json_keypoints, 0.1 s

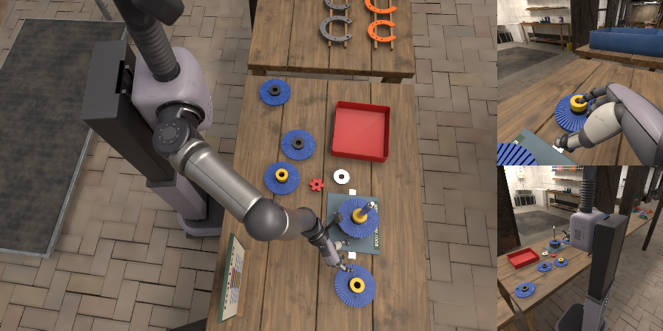R 512 -407 92, 75 -3 -67, -3 -100 0, 43, tips 13 1 105, 12 77 105, 5 36 62, -9 34 55. Base. Camera 282 -510 1141, -6 38 -92, 100 -3 -8
{"arm": {"points": [423.0, -404.1, 171.9, 513.5, -375.6, 91.9, 511.4, -438.6, 91.9], "thumb": [12.9, 1.2, 104.6], "index": [12.4, 77.4, 105.4], "middle": [5.5, 36.2, 62.1], "ring": [-8.7, 33.5, 54.9]}, "base": [0.0, 0.0, 0.000]}

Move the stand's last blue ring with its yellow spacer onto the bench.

{"arm": {"points": [423.8, -353.0, 195.0, 510.2, -313.7, 115.1, 515.7, -376.4, 114.9], "thumb": [12.9, 0.8, 104.5], "index": [12.5, 77.6, 105.4], "middle": [5.5, 36.2, 62.5], "ring": [-8.7, 34.0, 54.3]}, "base": [0.0, -0.2, 0.000]}
